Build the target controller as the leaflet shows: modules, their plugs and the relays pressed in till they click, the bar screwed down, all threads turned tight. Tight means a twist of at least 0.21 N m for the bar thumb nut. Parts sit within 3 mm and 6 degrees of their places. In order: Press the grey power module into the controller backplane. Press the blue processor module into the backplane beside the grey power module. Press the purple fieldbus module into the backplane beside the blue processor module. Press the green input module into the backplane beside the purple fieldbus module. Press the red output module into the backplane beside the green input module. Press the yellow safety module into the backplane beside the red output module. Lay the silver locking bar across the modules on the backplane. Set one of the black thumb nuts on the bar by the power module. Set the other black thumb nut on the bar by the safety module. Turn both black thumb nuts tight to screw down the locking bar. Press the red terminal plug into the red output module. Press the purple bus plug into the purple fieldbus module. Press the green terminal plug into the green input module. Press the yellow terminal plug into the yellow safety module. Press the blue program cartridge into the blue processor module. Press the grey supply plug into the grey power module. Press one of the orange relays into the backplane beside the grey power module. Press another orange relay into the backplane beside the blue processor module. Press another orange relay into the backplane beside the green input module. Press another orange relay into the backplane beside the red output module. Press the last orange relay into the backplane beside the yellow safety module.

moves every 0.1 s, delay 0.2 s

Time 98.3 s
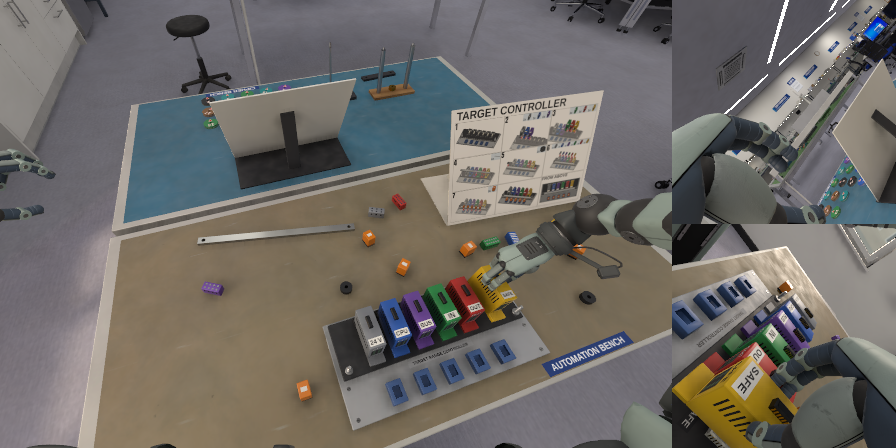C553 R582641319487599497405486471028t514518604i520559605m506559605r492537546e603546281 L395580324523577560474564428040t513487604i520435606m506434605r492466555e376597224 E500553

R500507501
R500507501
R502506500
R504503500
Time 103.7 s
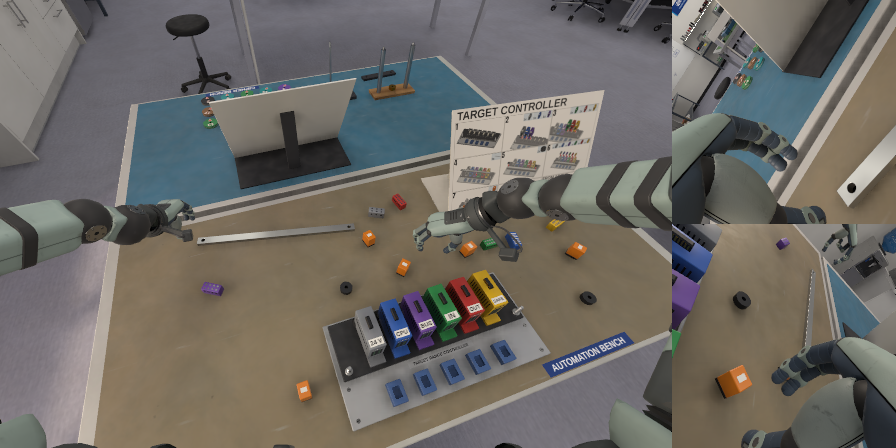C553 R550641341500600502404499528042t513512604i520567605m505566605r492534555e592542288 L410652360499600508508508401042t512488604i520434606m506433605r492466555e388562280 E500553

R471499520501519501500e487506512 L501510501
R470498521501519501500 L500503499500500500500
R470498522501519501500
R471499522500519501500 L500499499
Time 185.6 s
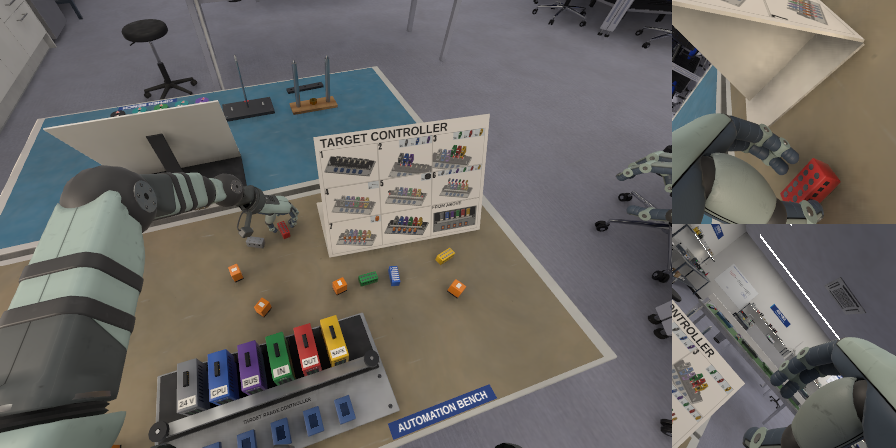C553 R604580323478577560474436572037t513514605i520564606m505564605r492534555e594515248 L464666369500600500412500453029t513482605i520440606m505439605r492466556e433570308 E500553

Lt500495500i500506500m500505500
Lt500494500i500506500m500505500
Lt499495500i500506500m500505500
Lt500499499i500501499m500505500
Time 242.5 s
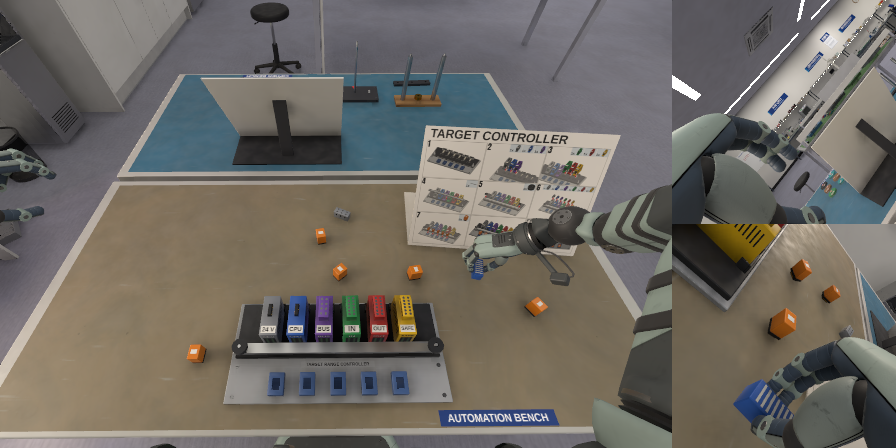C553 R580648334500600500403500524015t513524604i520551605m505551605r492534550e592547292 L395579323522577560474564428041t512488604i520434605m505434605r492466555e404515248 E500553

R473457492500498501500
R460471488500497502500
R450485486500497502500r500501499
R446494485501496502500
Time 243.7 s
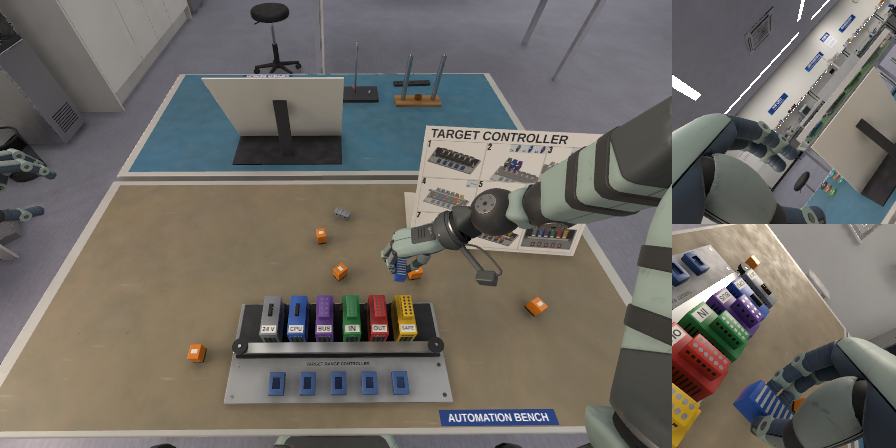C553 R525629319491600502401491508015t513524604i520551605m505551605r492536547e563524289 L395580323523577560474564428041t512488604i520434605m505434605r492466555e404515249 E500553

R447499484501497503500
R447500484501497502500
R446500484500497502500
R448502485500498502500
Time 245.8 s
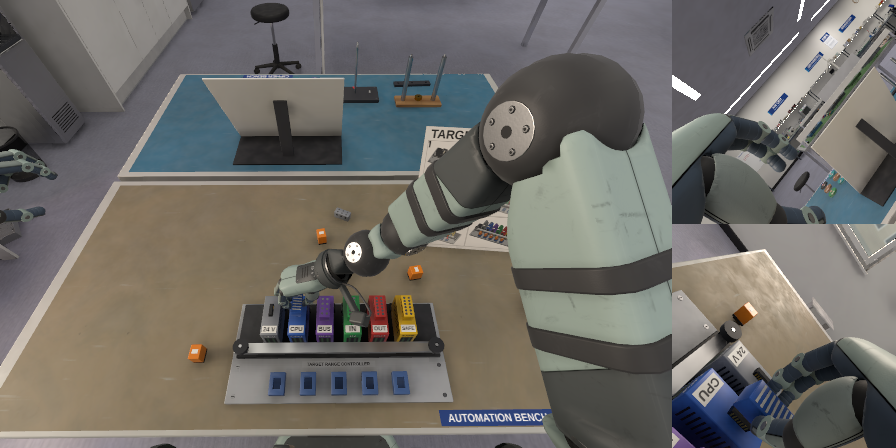C553 R481639306486599501401486500015t513524604i520551605m505551605r492536547e538533295 L395580323523577560474564428041t512488604i520434605m505434605r492466555e405515249 E500553

R501507497
R501510497499499499500
R501508499
R500505499
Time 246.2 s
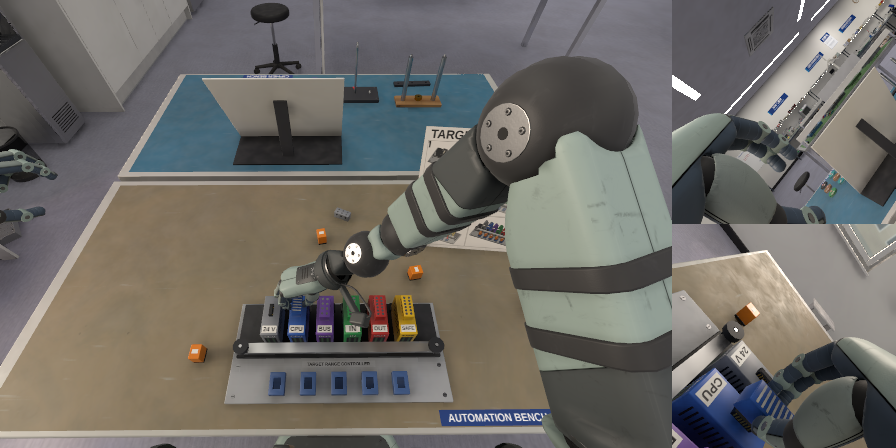C553 R481641306486599500401486499015t512524604i519551605m506552606r492536547e537535296 L395580323523577560474564428041t512488604i520434605m505434605r492466555e405515249 E500553

R499502499500500499500e501503502
R498501499500499495500e498499498
R497501499500499489500e492494494
R498502499500500488500e492494494
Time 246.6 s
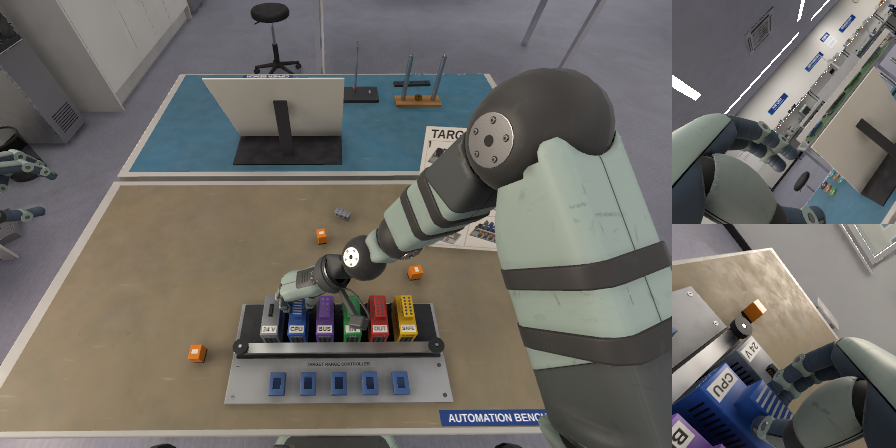C553 R480643306488599499401488499015t512524604i519551605m505551605r492536547e537536296 L395580323523577560474564428041t512488604i520434605m505434605r492466555e405515249 E500553

R499502499
R501503499e503503503
Re503504504
hold
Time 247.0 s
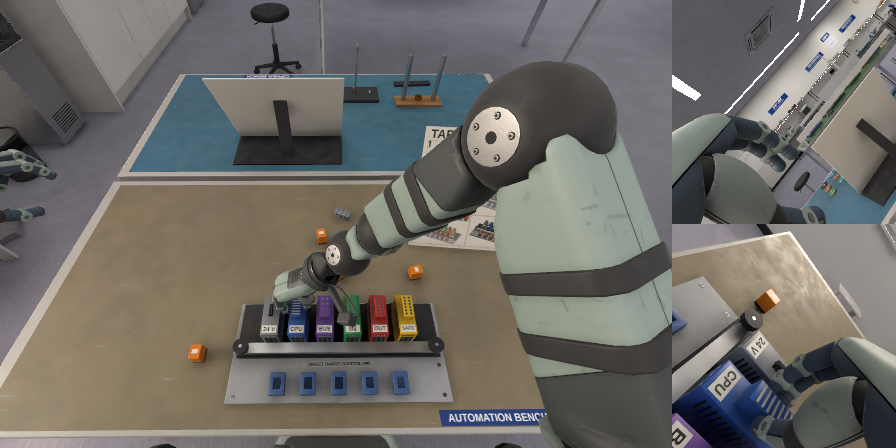C553 R480643306501600499400501499015t512524604i519551605m505551605r492536547e536534295 L395580323523577560474564428041t512488604i520434605m505434605r492466555e405515249 E500553

hold
hold
R502508498t504531486i498484493m499485493
R503513498500500501500t507546470i496475487m498477486r500500501
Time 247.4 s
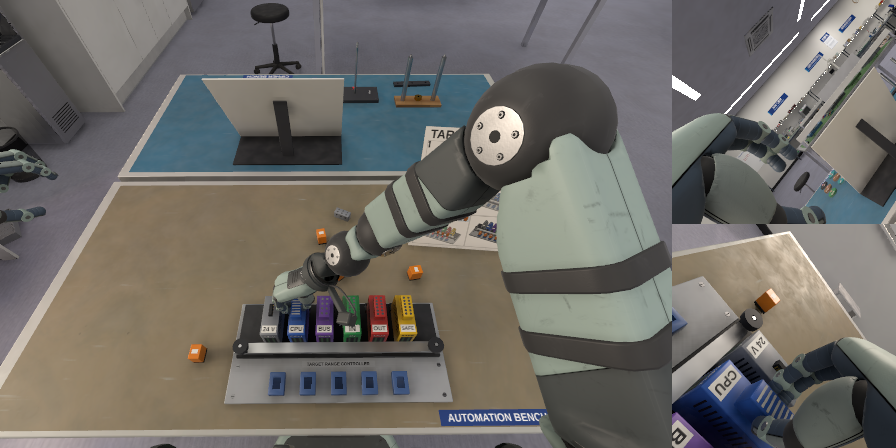C553 R480644306500600499400500499015t512524604i519551605m505551605r492536547e536535295 L395580323523577560474564428041t512488604i520434605m505434605r492466555e404515249 E500553

R504516497t510550460i496471483m498473483
R503516497i495472484m497473482r499500500
R503516497t510550460
hold
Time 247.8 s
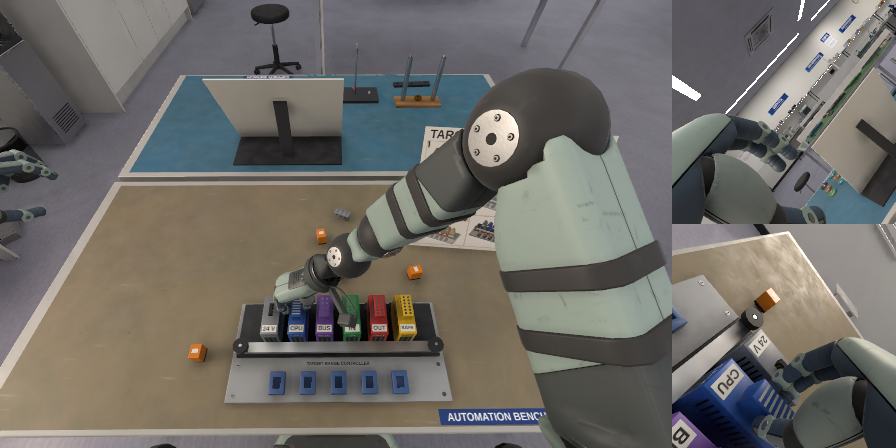C552 R479645307498600500400498499013t512524604i520550604m505550604r492536548e536537297 L395580323522577560474564428041t512488604i520434605m505434605r492466555e404515250 E500553

hold
hold
R503507498t509550463i495475486m498476485
R502500499t508546471i496479489m498479488
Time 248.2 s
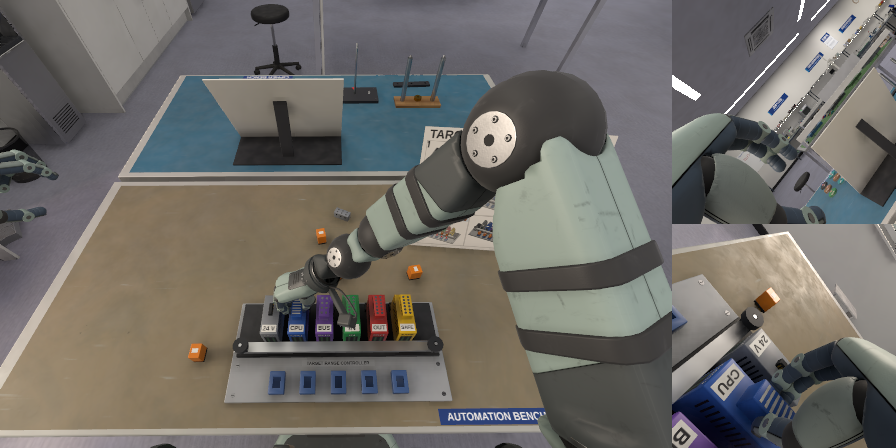C552 R479645307498600500400498499013t512523604i520548604m506549603r491536547e536537298 L395580324523577560474564428041t512488604i520434605m505434605r492466555e404515250 E500553

R501497499t507543475i496481490m498481489
R501496498t506540478i497482491m499482490
R501496498t505539480i496483492m498483491
R501496498t504537482i497484493m499484492
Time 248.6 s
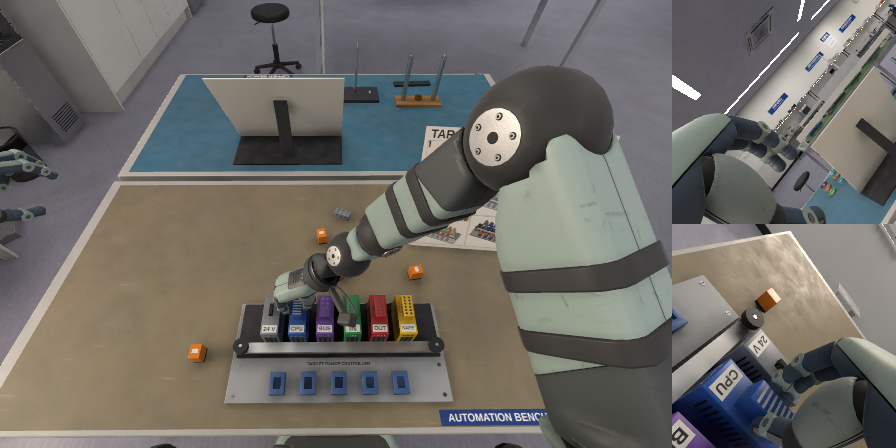C553 R480644306500600499400500499013t513523604i521549604m506549604r491536547e536535296 L395580323523577560474564428041t512488604i520434605m505434605r492466555e405515249 E500553

R501496499t505536483
Ri498484493
Rt504528489i499488495m502487493 L503499499
R501498500t501510498i500496499m502496499 L509496503
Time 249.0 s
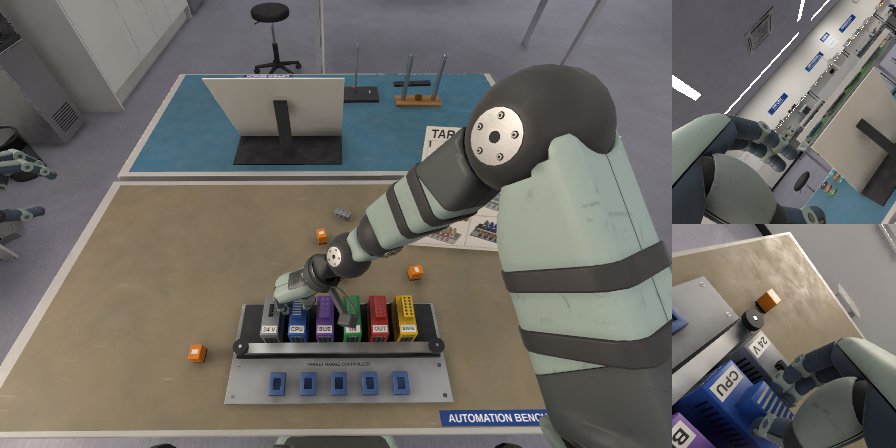C553 R480644305499600499400499499014t511523604i519550605m501549605r491536547e536535296 L395580323523577560474564428041t512488604i520434605m505434605r492466555e405515249 E500553

R501499499t501500500i500501500m501500500 L518496507
Rm499501500 L529507514499500500500
Rt500500499i500501500m500501500 L538520519498500501500
Ri500501499m500501499 L543528523497500501500
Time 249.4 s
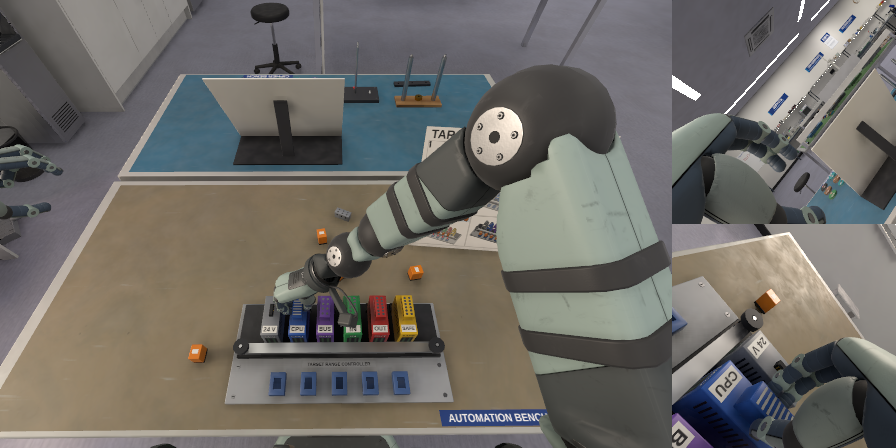C553 R480644306499600499400499499017t512521605i519551605m503550605r491536547e536535296 L400579325523577560474564428041t512488604i520434605m505434605r492466555e408513251 E500553

R501498499t500498499i500503500m500503499 L544530523497501501500
R502486499t500495500i500508500m500507500r500499502 L543530522496501502500
R504472499t501494500i500510501m501510501r500499504 L543529522494501503500
R512461500500502502500t501497501i501507501m501507501r501498505 L544528522493501503500
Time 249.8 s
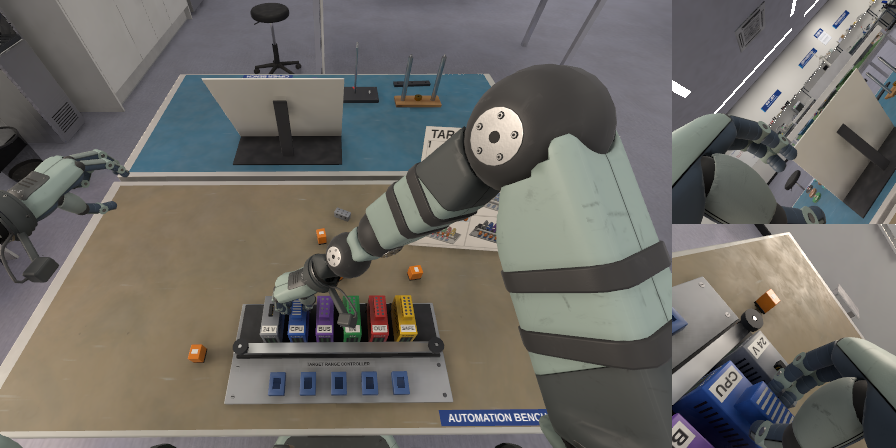C553 R480643305499600499400499499021t512520604i519553605m503553604r491536547e537533294 L417591335522580556472560425041t512488604i520434605m505434605r492466555e412515264 E500553

R523458500500505503500i501503500m501504500r501499505 L545528522492501503500e536508538
R537462503500508505500t500501500m501501500r501499504 L545529523491501504500e544509537
R547469505500510506500r500500503 L545528523491501504500e548510532
R551475506501512507500t500501500 L544528523490501505500
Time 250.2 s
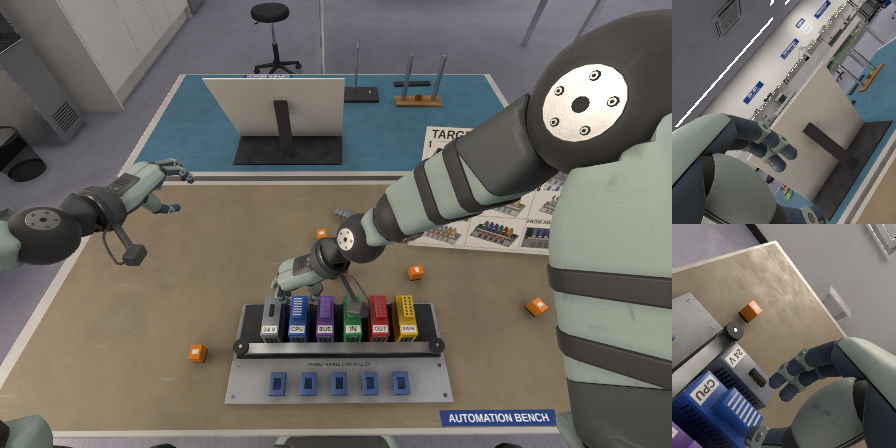C553 R486628306497600499400497504033t513516605i520561605m504561605r492534553e549521286 L435604344519586547469550420041t512488604i520434605m505434605r492466555e427518279 E500553

R552479506502514508500 L543529523489502505500
R553480506502516508500 L543529524488502505500
R554480505502516509500 L544529524488501505500
R553480505503515508500 L543528523489501505500
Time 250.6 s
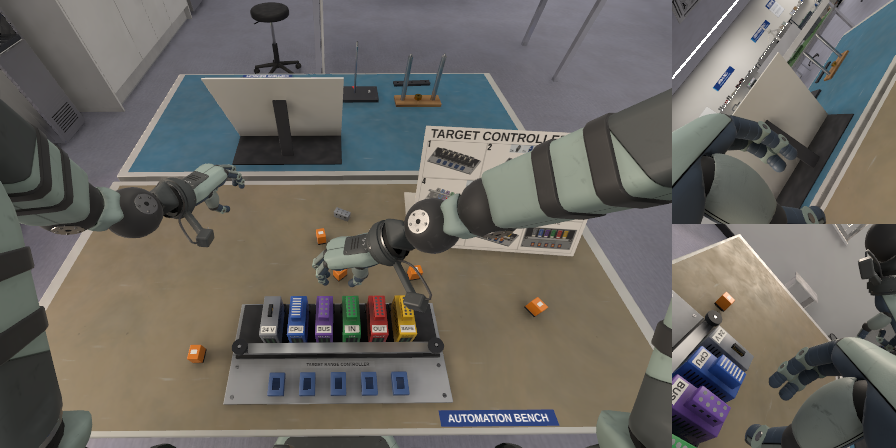C553 R506617309486599503404486522032t513517605i520561605m505562605r492534555e571516277 L452617354514594533464535414041t512488604i520434605m505434605r492466555e447523288 E500553

R553480505503516508500 L543529522489501505500e524522515
R551480505503516508500 L542529523490501504500e508523516
R550480505504516508500 L541529524491501504500e507529518
R549481505504515507500e504492470 L540529523493501503500e508533519
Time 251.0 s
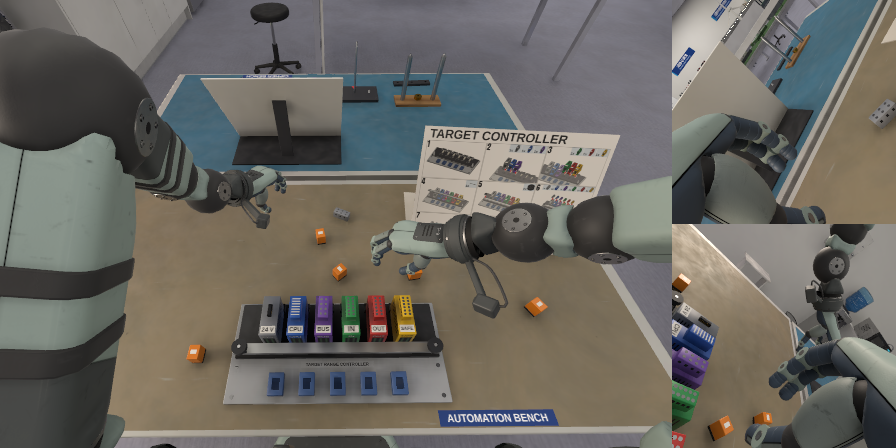C553 R530608313474596513415471545032t513517605i520561605m505562605r492534555e591517260 L472631365506599515459516410041t512488604i520434605m505434605r492466555e458532295 E500553

R551480505505515506500e477480488 L541529523494501503500e511538519
R551479506506516505500e473481498 L539530523495500502500e509543518
R551479506506516506500e486491499 L539530523496500502500e512548516
R552481505506516506500e496498499 L536526520497501502500e511549512
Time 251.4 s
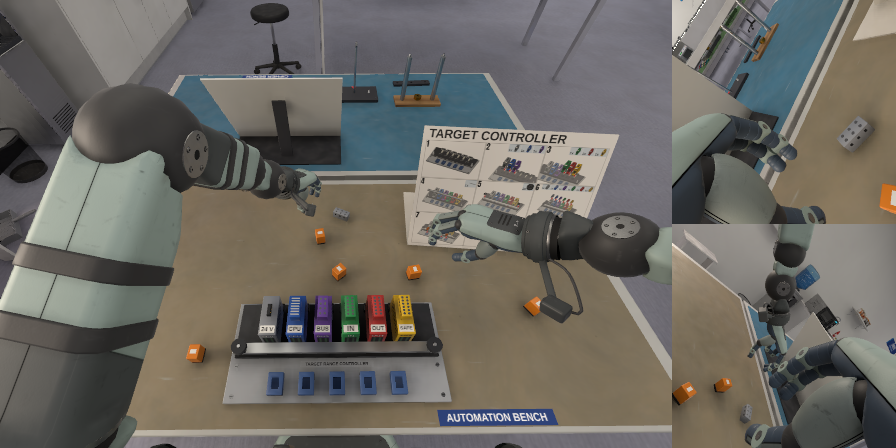C553 R552599316469591526431460560032t513517605i520561605m505562605r492534555e589512251 L489644374502600504458505409041t512488604i520434605m505434605r492466555e462547302 E500553

R554481504507516506500e502501499 L532523517498501501500e511548508
R552480504507516505500e505502499 L522519512499500500500e509541505
R550480504507516505500e508504499 L512516506500500500500
R549480504507516504500e509505499 L504509502
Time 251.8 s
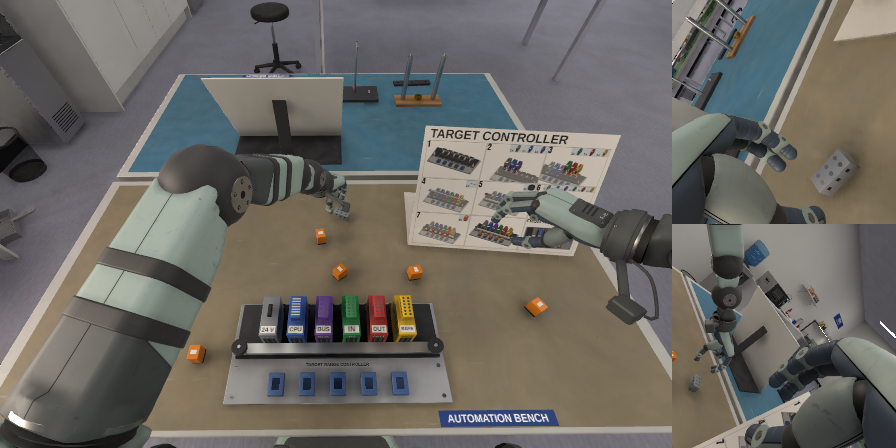C553 R573591319469586541449448569032t513517605i520561605m505562605r492534555e588512250 L502655381500600500457500410041t512488604i520434605m505434605r492466555e466565305 E500553

R548481504507515504500e510507499
R543482504507512503500e510507499
R539485504506510502500e510507499
R529488503504507501500e508505500 L499499499
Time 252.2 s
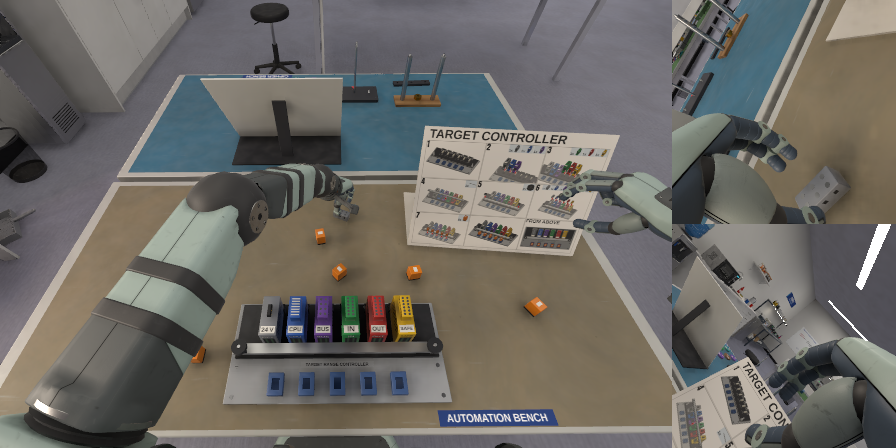C553 R592584321474580554466440572032t513517605i520561605m505562605r492534555e592514249 L504657382500600500457500410041t512488604i520434605m505434605r492466555e467569306 E500553

R521491502502505501500e506504501
R510495500
hold
hold
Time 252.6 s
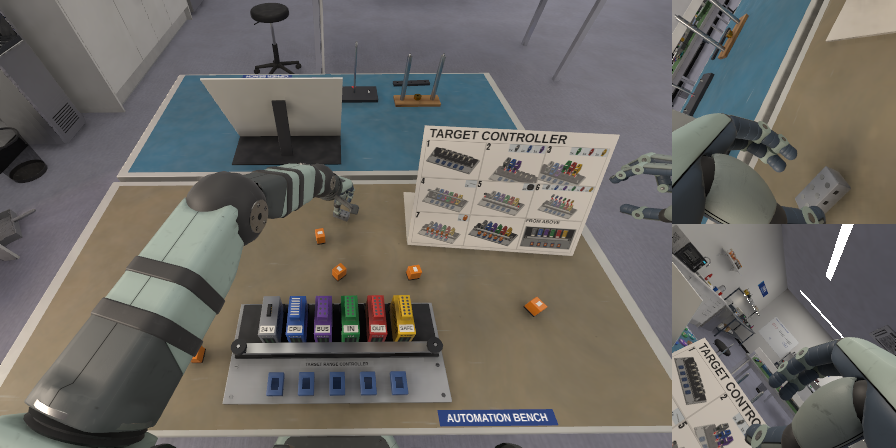C553 R603579323477577560474436572032t513517605i520561605m505562605r492534555e594515248 L503657382500600500457500410041t512488604i520434605m505434605r492466555e467569306 E500553

R498499499
hold
R499499499
L498499499
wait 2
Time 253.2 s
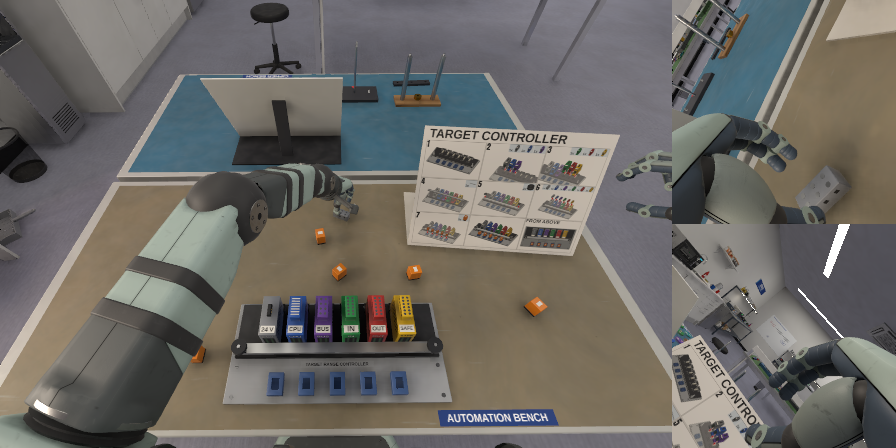C553 R604579323478577560474436572032t513517605i520561605m505562605r492534555e594515248 L503657382500600500457500410041t512488604i520434605m505434605r492466555e467569306 E500553

hold
L498509499500499500500t500496500i500503500m501503500
L498518499t500494500i500505500m501504500
L498521499
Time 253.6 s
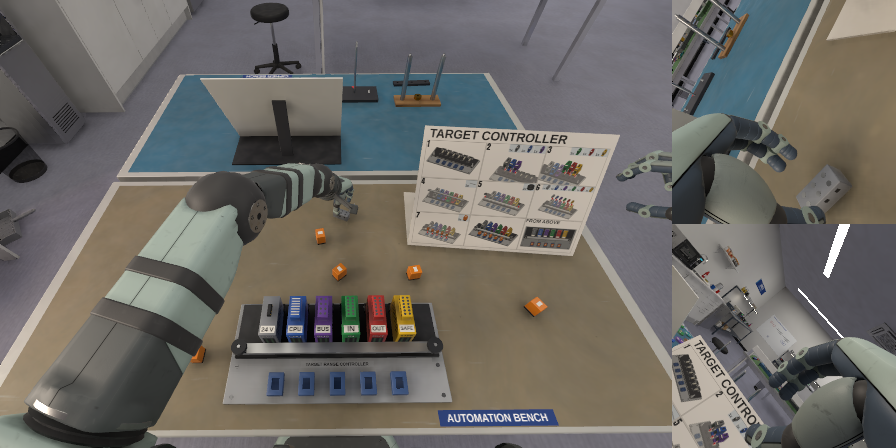C553 R604579323478577560474436572032t513517605i520561605m505562605r492534555e594515248 L503660383500600500458500409038t512486604i520435605m505435605r492466555e467570306 E500553

L498516500t500496500i500505500m500504500
L498509499t500496500i500504500m500504500
Li500504500m500504500
Lt500496500i500504500m500504500
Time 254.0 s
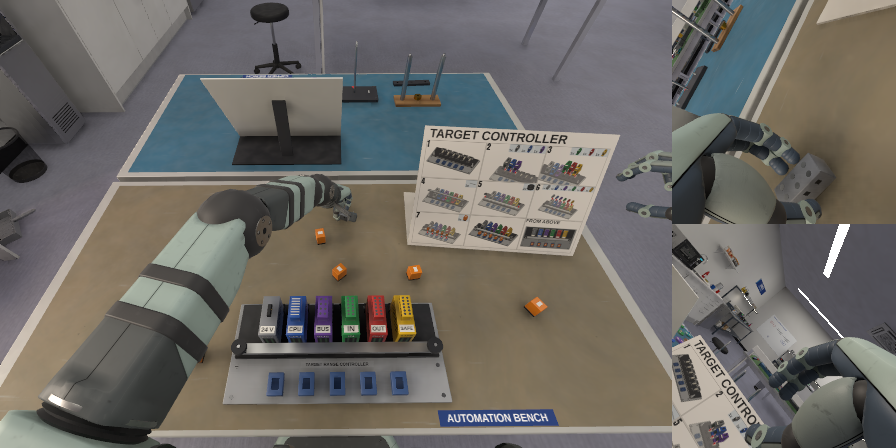C553 R604579323478577560474436572032t513517605i520561605m505562605r492534555e594515248 L503666383500600500458500409029t512481604i520441605m506439605r492466555e467578306 E500553

Lt500496500i500504500m500504500
Lt500496500i500504500m500504500
Lt500496500i499505500m500504500
Lt500496500i499505500m500504500
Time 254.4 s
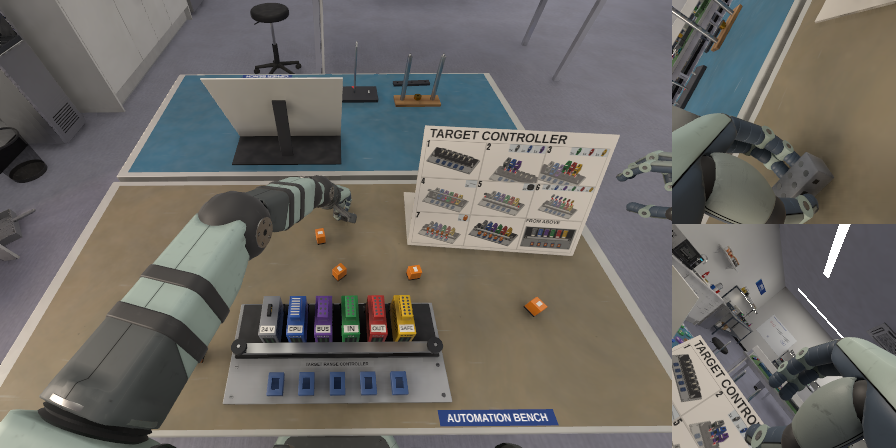C553 R604579323478577560474436572032t513517605i520561605m505562605r492534555e594515248 L503665383500600500458500409019t513477604i520446605m506445605r492466555e467578306 E500553

Lt500501500i499500500m500504500
Lt501496499i500502500m500501500
Lt501488496i499504498m499503498r500499498
L499497498t502482494i499508497m499505497r500500497
L500486498i499508497m499506497
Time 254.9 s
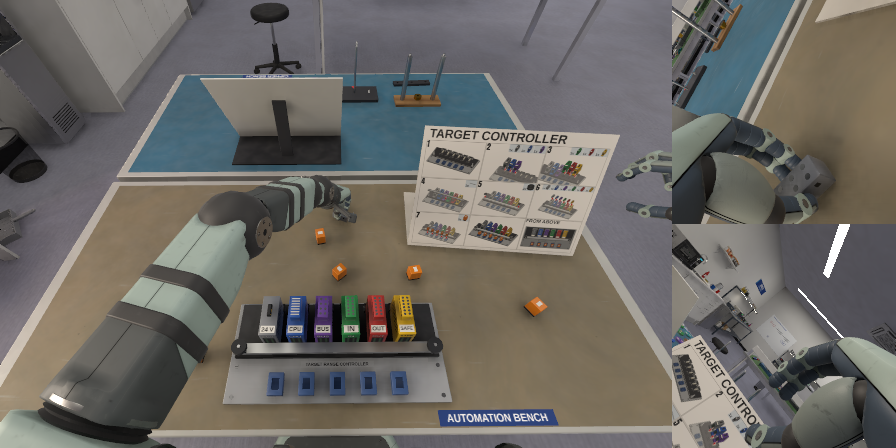C553 R604579323478577560474436572032t513517605i520561605m505562605r492534555e594515248 L503665383500600500458500409018t513477605i520447606m506447605r492466555e467577306 E500553

L500472499i499509497r500500498
L499458499500503501500r500500498
L498449496499506501500t501485495r500500498
L495447488498511501500r500500498
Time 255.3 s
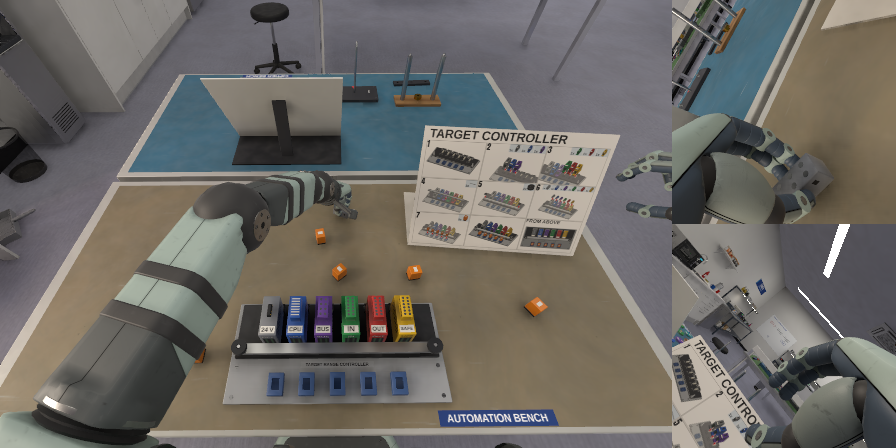C553 R604579323478577560474436572032t513517605i520561605m505562605r492534555e594515248 L503656383500600500457500410015t513474604i520447605m505446604r492466552e467568306 E500553

L490452478498514501500
L483467466498517501500r500499498
L479481456498519501500
L477493450498519502500
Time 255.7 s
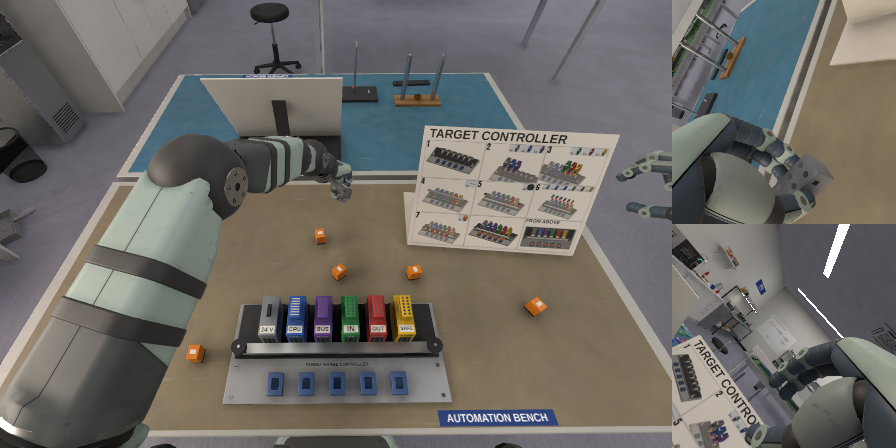C553 R604579323478577560474436572032t513517605i520561605m505562605r492534555e594515248 L499637375498600498441497420015t512474604i520447605m505446604r492466549e462547302 E500553

L476497448499519502500m500507497r500499498
L476500448499519502500
L476500448498520502500
L475500448498520502500
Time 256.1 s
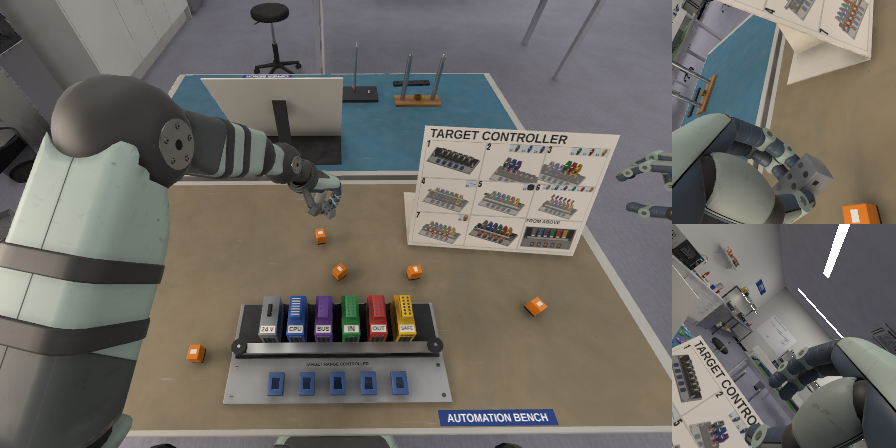C553 R604579323478577560474436572032t513517605i520561605m505562605r492534555e594515248 L490635354495600498421494439015t512475604i520447605m505446604r492465547e456534296 E500553

L476500449499519502500
L475500449499519502500
L476500448499519503500
L476500448499519503500
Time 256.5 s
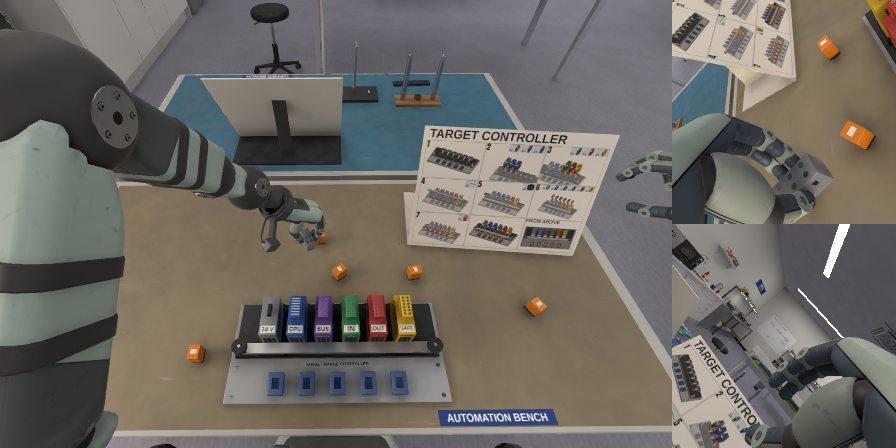C553 R604579323478577560474436572032t513517605i520561605m505562605r492534555e594515248 L480635333491600498408491463015t512475604i520447605m505446604r492464547e452527291 E500553

L476501449499518503500
L478501455499516502500
L481503461500513501500
L487508472500508501500
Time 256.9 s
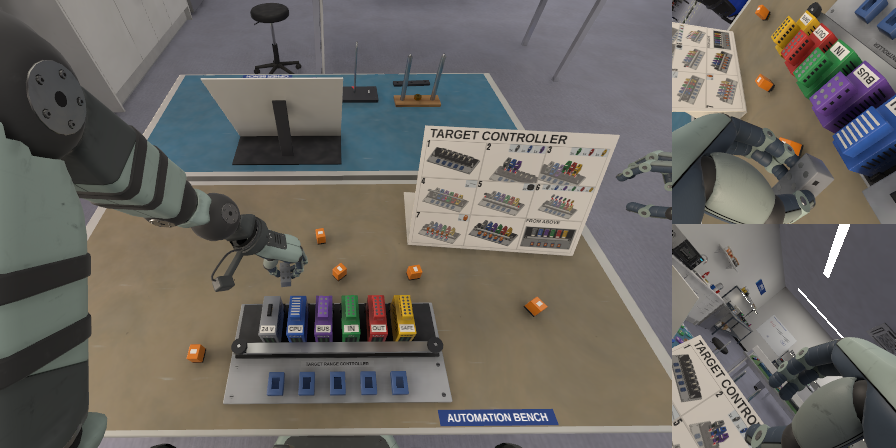C553 R604579323478577560474436572032t513517605i520561605m505562605r492534555e594515248 L471635315488599499402488484015t512475604i520447605m505446604r492464547e449521287 E500553

L492512484500504501500
L495509493
hold
L499500499
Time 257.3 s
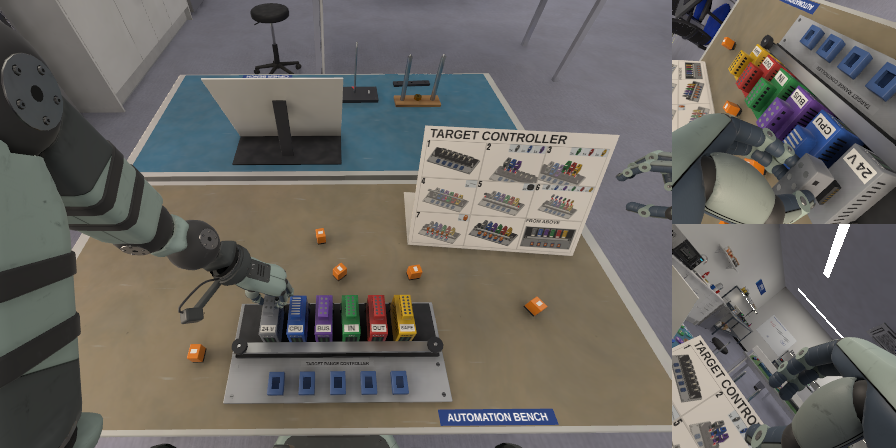C553 R604579324478577560474436572032t513517605i520561605m505562605r492534555e594515249 L467638305487599501401487495015t512475604i520447605m505446604r492464547e448523288 E500553

hold
L499500499
L499505501498500499500
L499509503497500498500
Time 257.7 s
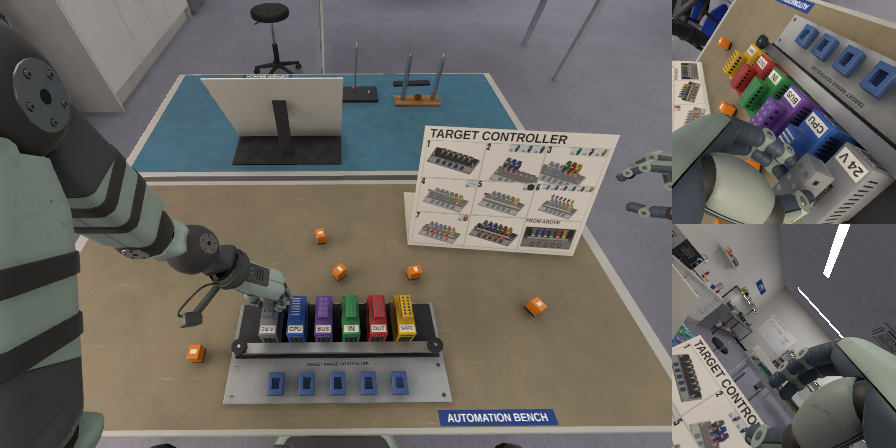C553 R604579323478577560474436572032t513517605i520561605m505562605r492534555e594515248 L467639305486599501401487495015t512475604i520447605m505446604r492464547e448523288 E500553

L499510502498500498500
L498507500
L497503498500500498500
L496500498500500497500
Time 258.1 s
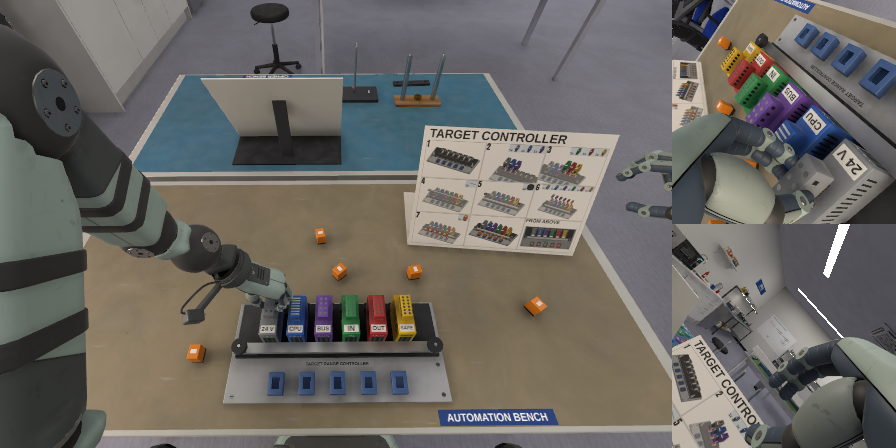C553 R604579323478577560474436572032t513517605i520561605m505562605r492534555e594515248 L467642306488599498401488495015t512475604i520447605m505446604r492464547e446526291 E500553

L495500498500500492500
L496502499500500488500
L497503499500499490500
L498504499
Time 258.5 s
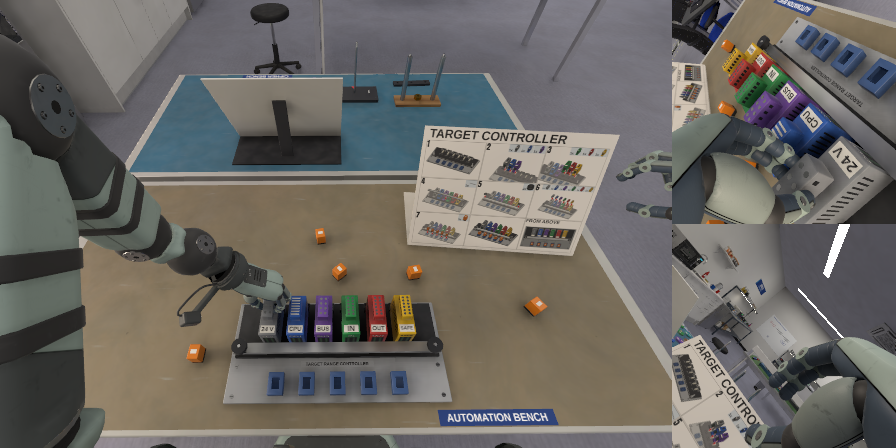C553 R604579323477577560474436572032t513517605i520561605m505562605r492534555e594515249 L466643306496600498400496495015t512475604i520447605m505447604r492464547e437530294 E500553

hold
hold
hold
hold
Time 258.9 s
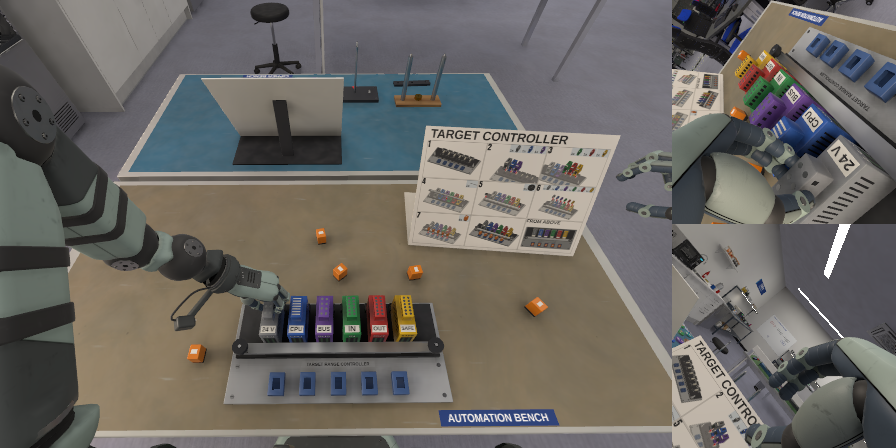C553 R604579323478577560474436572032t513517605i520561605m505562605r492534555e595515248 L466644306503600498400503495015t512475604i520447605m505447604r492464547e436531295 E500553

L498507498500500499500t502479493i498512496m500509497
L498513497t505463480i497521491m499517491r500500501
L497515497t510452463i496528484m499525485
L497515498t511451461
